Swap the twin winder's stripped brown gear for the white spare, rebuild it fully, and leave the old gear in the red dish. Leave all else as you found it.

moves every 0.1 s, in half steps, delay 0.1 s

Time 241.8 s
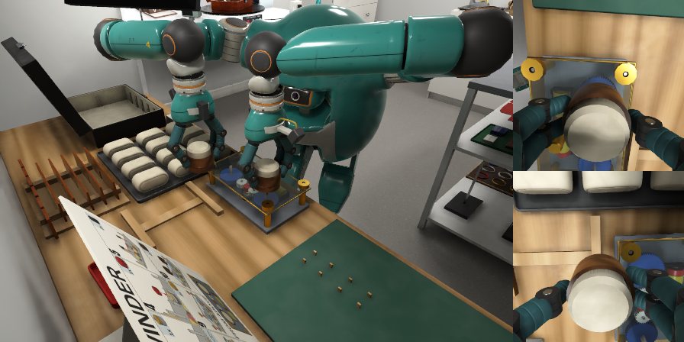C535 R472596400500600499575501566049t500467645i512533646m488533647e419548453 L504596383500600500423500436049t500533644i512467646m488467646e577532367

R568508536e517496477 L500500500
R547512527e513496484
R523510514
R509502503501500499500
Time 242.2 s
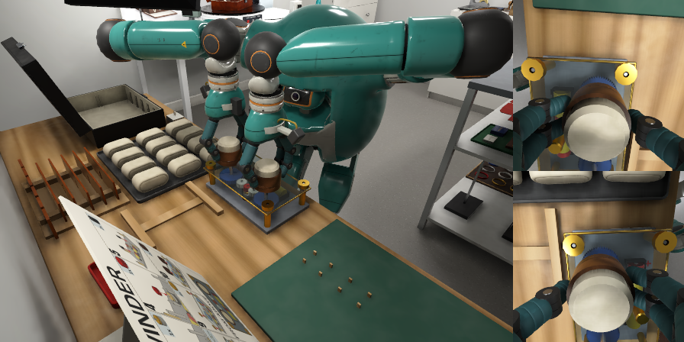C535 R485598407500600499575501566049t500468645i512533646m488533647e422548448 L504596383500600500423500436049t500533644i512467646m488467646e577532367

hold
hold
R497506497 L500506500
R497512497 L499514501
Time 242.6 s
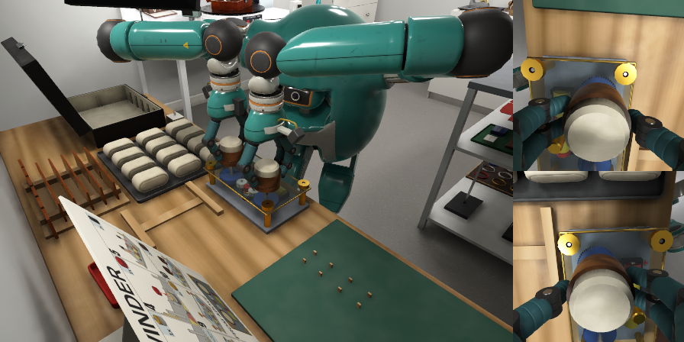C535 R486598407500600500575500566049t500467645i512533646m488533647e423548447 L504596383500600500423500436049t500533644i512467646m488467646e577532367

R497516497 L499516501
R499516499 L500516500
R500520500 L500520500
R500524500 L501524501
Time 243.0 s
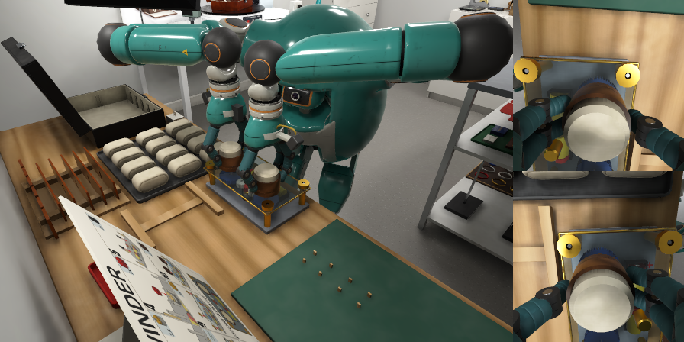C535 R485602407500600500575500566049t500467645i512533646m488533647e423550447 L504600383500600500423500436049t500533644i512467646m488467646e576533367

R500522500 L501522501
R500516500 L500516500
R500520500 L501520499
R499524499 L501526499
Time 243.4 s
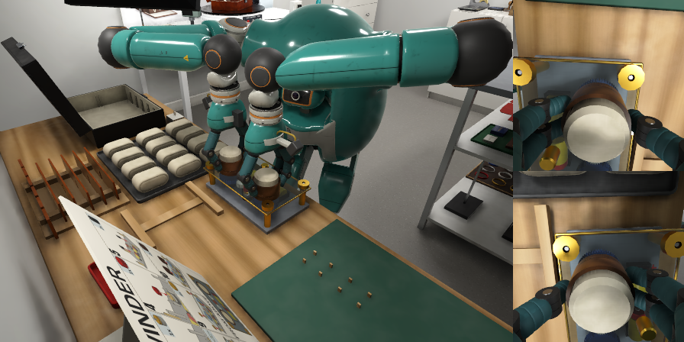C535 R485604407500600499575500566048t500467645i512533646m488533646e422551447 L504602383500600500423499436049t500533644i512467646m488467646e576535366

R500524500
hold
hold
R499516499 L500516500
R499508499 L500510500
